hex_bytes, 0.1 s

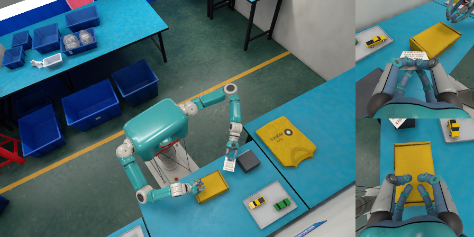R -10 1386 353, 66 71 24, -23 50 -83, 19, tips 0 -16 123, 16 0 123, 0 16 123, -16 0 123. L 189 1372 520, -23 49 -84, -77 -62 -15, 0, tips 0 7 121, 8 0 119, 0 -6 121, -6 0 121. Base. Camera 1522, -10 84 53, 99 12 0

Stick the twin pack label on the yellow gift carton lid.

800800800800800800D848008008008008008008008008008008008008238AE90370A7098C8FFF800800800800800800800800800800800800800800800
